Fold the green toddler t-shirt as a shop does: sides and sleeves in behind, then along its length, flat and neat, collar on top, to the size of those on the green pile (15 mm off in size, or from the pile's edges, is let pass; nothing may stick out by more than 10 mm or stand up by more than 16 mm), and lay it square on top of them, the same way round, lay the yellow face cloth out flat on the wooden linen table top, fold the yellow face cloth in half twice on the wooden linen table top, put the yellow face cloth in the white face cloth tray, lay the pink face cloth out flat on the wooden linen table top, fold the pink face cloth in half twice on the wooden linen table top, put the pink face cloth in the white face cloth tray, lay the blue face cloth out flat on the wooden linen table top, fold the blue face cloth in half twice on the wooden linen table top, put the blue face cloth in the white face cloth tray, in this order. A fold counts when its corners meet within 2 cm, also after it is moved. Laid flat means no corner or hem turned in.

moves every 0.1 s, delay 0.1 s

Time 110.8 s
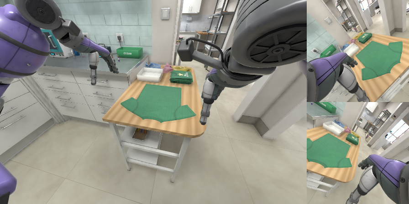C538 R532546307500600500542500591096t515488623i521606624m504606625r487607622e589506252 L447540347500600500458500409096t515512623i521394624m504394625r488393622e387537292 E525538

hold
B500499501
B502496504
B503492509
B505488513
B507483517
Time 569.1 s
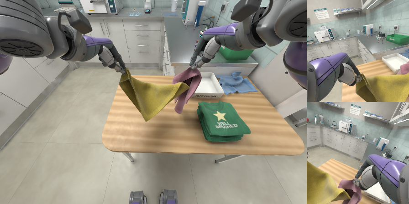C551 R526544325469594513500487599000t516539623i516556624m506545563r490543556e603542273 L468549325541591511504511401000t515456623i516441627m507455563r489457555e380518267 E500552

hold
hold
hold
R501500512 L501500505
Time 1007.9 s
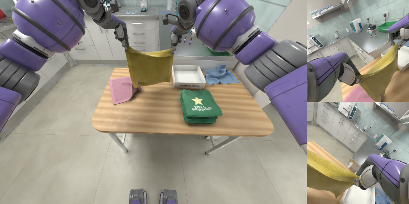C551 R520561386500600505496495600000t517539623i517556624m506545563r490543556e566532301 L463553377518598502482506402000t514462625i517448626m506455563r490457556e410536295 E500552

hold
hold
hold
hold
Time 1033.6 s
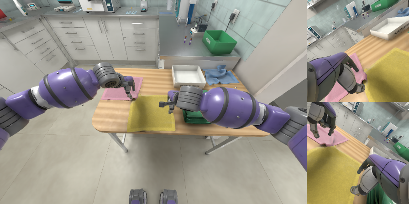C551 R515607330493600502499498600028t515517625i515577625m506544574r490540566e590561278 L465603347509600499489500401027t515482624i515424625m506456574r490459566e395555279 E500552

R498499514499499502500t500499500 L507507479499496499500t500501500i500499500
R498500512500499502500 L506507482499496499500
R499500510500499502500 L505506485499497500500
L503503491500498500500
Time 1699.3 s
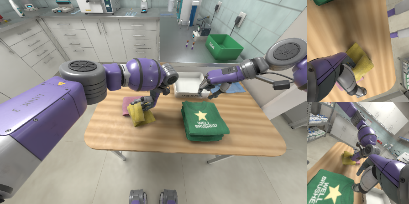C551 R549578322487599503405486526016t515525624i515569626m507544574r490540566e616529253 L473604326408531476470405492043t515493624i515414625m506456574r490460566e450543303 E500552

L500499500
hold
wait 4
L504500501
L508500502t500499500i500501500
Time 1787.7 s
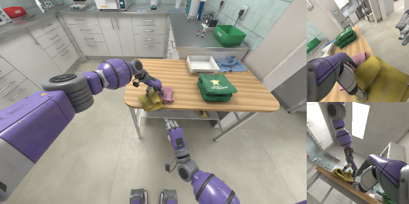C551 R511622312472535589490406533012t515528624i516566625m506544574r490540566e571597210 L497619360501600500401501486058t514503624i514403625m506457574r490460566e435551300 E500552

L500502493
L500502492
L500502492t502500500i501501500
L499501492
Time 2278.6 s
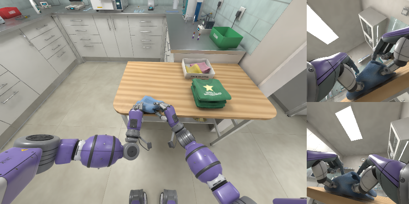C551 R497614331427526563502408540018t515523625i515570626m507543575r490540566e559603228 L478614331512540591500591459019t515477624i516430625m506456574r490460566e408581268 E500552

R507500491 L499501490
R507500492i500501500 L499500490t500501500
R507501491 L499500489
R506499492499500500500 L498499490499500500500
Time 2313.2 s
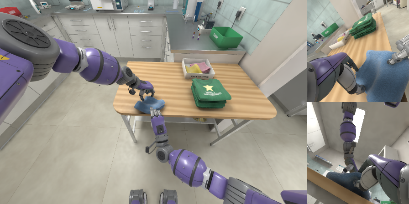C551 R492617329476520595496402520001t515537623i516560625m506545563r490543556e561601239 L485620356501600500414501450031t515485624i515422625m506456574r490460566e429523303 E500552

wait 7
L501501500
hold
L500502500
L500501500501500500500
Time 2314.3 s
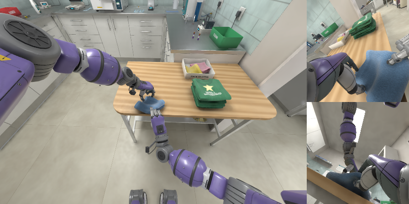C551 R492617329476520595496402520001t515537623i516560625m506545563r490543556e561601239 L486620356501600500414501450031t515485624i515422625m506456574r490460566e429523303 E500552

hold
L500500500t500501500
L500501500
L500502500
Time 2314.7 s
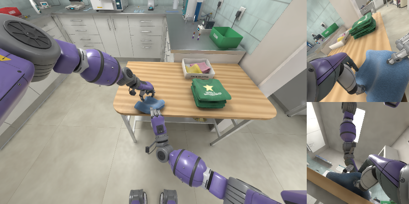C551 R492617329476520595496402520001t515537623i516560625m506545563r490543556e561601239 L486620356501600501414501450031t515485624i515422625m506456574r490460566e429523303 E500552

hold
L499501500500499500500t500497500i500503500
L499501500500498500500t500492499i500508499m500500498r500500498
L498501500500497500500t501487498i501512498m500500497r500500497
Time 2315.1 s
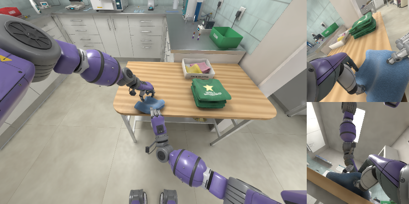C551 R492617329476520595496402520001t515537623i516560625m506545563r490543556e561601239 L485621356501600501414501449030t515484624i515423625m506456574r490460566e429524303 E500552

L499501500500496500500t501486498i501513498m500500497
L499501500500496500500i501508499m500500497r500500497
L499501500500496500500t500497500i500503500m500500497r500500497
L498501500500496500500i500499501m500500498r500500498
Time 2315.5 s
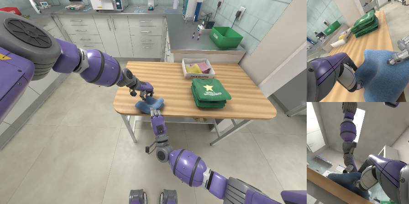C551 R492617329476520595496402520001t515537623i516560625m506545563r490543556e561601239 L485621356501600501417501445010t516471622i516435624m506456570r490460562e429523303 E500552

L498501500500497500500t499504501i499496501m500500501r500500502
L498501500500497500500t499507502i499494501m500500502r500500505
L498501500500496500500t499507502i499494501m500499504r500500505
L498501500500496500500m500500502
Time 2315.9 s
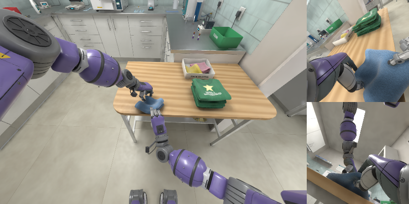C551 R492617329476520595496402520001t515537623i516560625m506545563r490543556e561601239 L484621356501600501420501441017t515475624i516431625m506456571r490460564e429522303 E500552

L498501500500496500500t500503500m500500502
L498502499500497500500t500501500i500501500m500500502
L499502499500497500500
L498501500500496500500t500498500i500503500
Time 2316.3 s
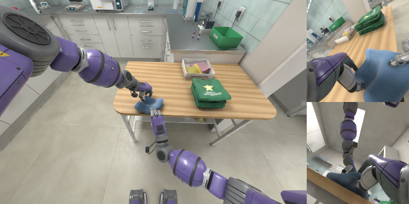C551 R492617329476520595496402520001t515537623i516560625m506545563r490543556e561601239 L483621356501600501423501437021t515478624i515428626m506456574r490460566e430520303 E500552

L498501500500496501500t501492499i501508499m500500499r500500499
L498502500500497501500t501485497i501514497m500500497r500500497
Lt501485496i501515496
Lt501491498i501508498m500500497r500500497
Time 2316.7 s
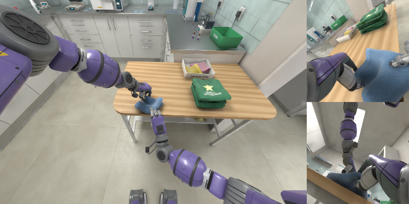C551 R492617329476520595496402520001t515537623i516560625m506545563r490543556e561601239 L483622356501600501425501433006t516468623i516438624m506456572r490460564e430520303 E500552

Lt500498500i500501500m500500497r500500497
Lt500501501i500499501m500500497
Li500499501m500500497r500499497
Lt500501501
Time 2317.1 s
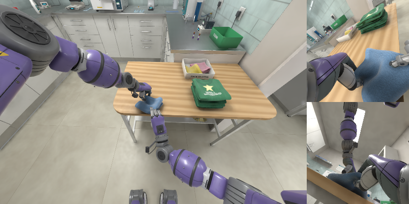C551 R492617329476520595496402520001t515537623i516560625m506545563r490543556e561601239 L483622356501600501425501433005t516467623i516438624m507456568r490460561e430520303 E500552

Lt499501501m499500500r500499500
Li499499500m500500502r500500502
L500500500500500500500t499501500m500500502
L500499500t499505501i499496501m500500502r500501503
L500498500t500504501i500497501m500501503r500501504
L500496500t500509500i500492500m500501504r500501504
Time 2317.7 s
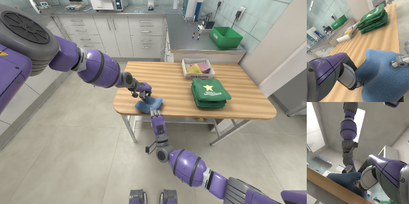C551 R492617329476520595496402520001t515537623i516560625m506545563r490543556e561601239 L483621356501600501425501433008t515469624i515436625m506456569r490459562e430520303 E500552

L500495500t500502500i500498500r500500503
L500492500t500506500i500494500m500500502
L500489501t500502500i500498500m500499502
L500487501t500508500i500493500
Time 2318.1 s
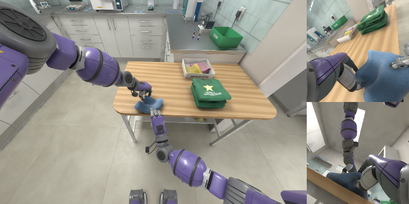C551 R492617329476520595496402520001t515537623i516560625m506545563r490543556e561601239 L483619356501600501425501433018t515476624i515430625m507457573r490460566e429517302 E500552

L500487501t500502500i499499500
L500487501500499501500t500506500i499494500
L500487501t500502500i500499500
L500487501t500507500i500493500
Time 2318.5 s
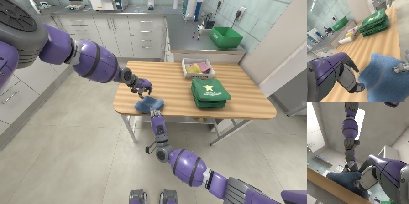C551 R492617329476520595496402520001t515537623i516560625m506545563r490543556e561601239 L483613356501600501426501433026t515482624i515424625m507456574r490460566e429513301 E500552

L500488501500501500500t500501500i500499500
L496489504501506497500t500506500i500494500e470516494
L490490508503512494500t500501500i500499500e450540489
L481490512504515492500t500501500e448551485
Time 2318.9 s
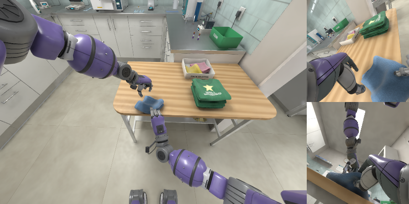C551 R492617329476520595496402520001t515537623i516560625m506545563r490543556e560601240 L482609357503600502422503437034t515486624i515420625m507456574r490459566e418518299 E500552

L480489513505516492500t500497500i500502500e462550485
L482489512505516492500t500496500i500503500e476542487
L483490512504516492500t501491499i501508499m500500498r500500498
L483489512504517492500t500496500i500504500m499500500r501500500
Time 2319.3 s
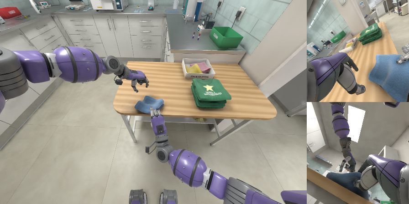C551 R492616329476520595496402520001t515537623i516560625m506545563r490543556e561601239 L476604362513599506412514454031t515485624i515421625m507456574r490459566e408532295 E500552

L483490512504516492500t500497500i500504500
L486495510504515492500t500501500i500500501m500500501r500500501
L488501509502514492500t500501500
L490505507501512493500
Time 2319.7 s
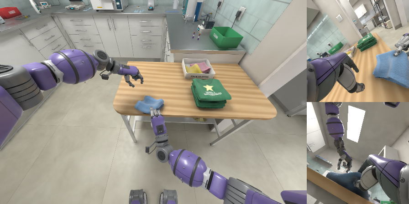C551 R492616329476520595496402520001t515537623i516560625m506545563r490543556e561601239 L470601367525596507407526475024t515480624i515426625m506456574r490460566e410542294 E500552

L491504508501509494500
L491504507501508495500
L494502503500506496500e562505515
L498501499e548502509
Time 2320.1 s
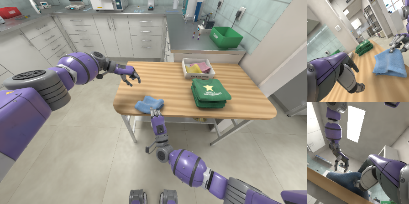C551 R492616329476520595496402520001t515537623i516560625m506545563r490543556e561601239 L466602370536593504407536489025t515481624i515426626m506456574r490460566e425547299 E500552

Le525500504
hold
hold
hold
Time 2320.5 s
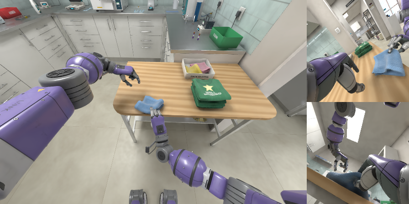C551 R492617329476520595496402520001t515537623i516560625m506545563r490543556e561601239 L466602369537593503408537491025t515481624i515426626m506456574r490460566e437548301 E500552

hold
R500498501499500499500 L498499501498498500500e476499496
R499495502498500499500 L497498499497496500500e454498491
R499492502497500499500 L496496496496495500500
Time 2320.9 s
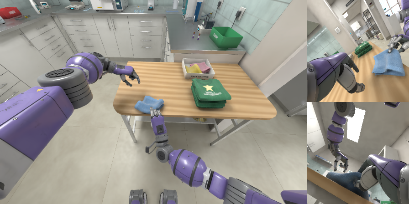C551 R492616329476521595495402520001t515537623i516560625m506545563r490543556e561601239 L465602369537593502407537490025t515481624i515426626m506456574r490460566e434547301 E500552

R499491502497500499500 L497495495495494500500t500499500i500501499
R500491503497500499500 L497495495494494500500
R500489504497500499500 L496495496493493500500t500500501i500501500
R499488504496500499500 L495495496493492499500t500499500
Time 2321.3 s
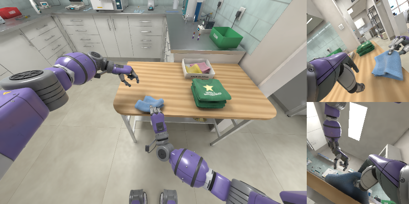C551 R491613330476525594494403524001t515537623i516560625m506545563r490543556e562601238 L464601368536593498408535481024t515480624i516427625m506456574r490460566e419546297 E500552

R499487504496500499500 L495494495492492499500
R499487505496500499500 L496494495492492500500
R500487505496500499500 L496494495492491500500t500499500i500502500
R500486506496500499500 L496495495492490500500
